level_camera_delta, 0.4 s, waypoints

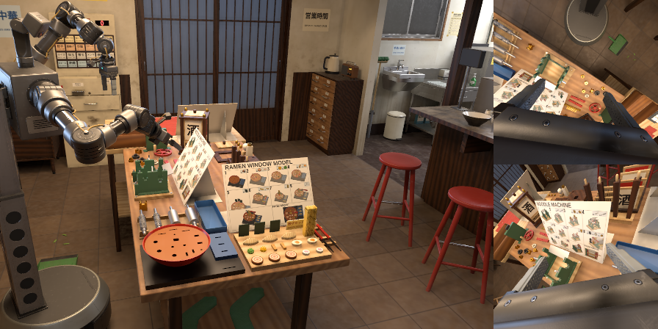R -321 600 1691, 34 61 71, 80 21 -56, 110. L -645 429 1921, 0 100 0, -61 0 79, 110. Base. Camera 941, 2 38 93, 100 -4 0

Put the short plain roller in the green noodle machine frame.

R500500500500500500500 L499500500500500500500 B500500384
